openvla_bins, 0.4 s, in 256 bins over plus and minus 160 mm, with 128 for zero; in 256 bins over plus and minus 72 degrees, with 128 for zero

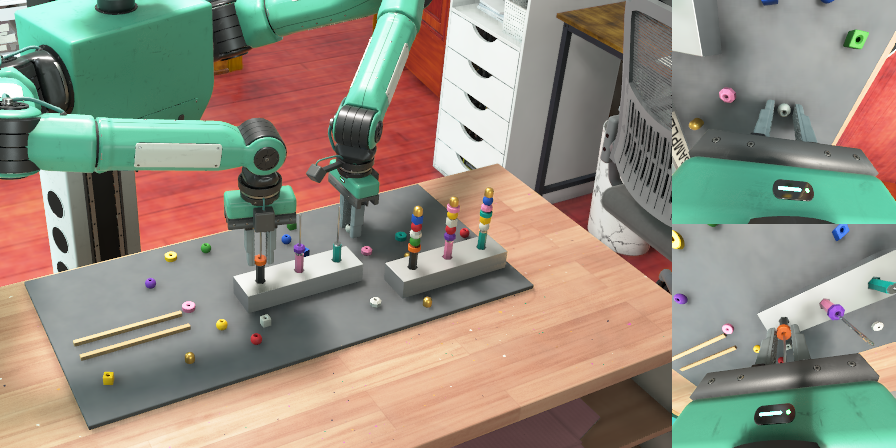R -126 54 1634, -4 84 55, 97 -10 22, 21. L 28 4 1857, -5 84 53, -47 -49 73, 28. Camera 1035, 4 -84 -54

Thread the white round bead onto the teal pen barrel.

127 128 128 128 128 128 74 128 128 128 128 128 128 52
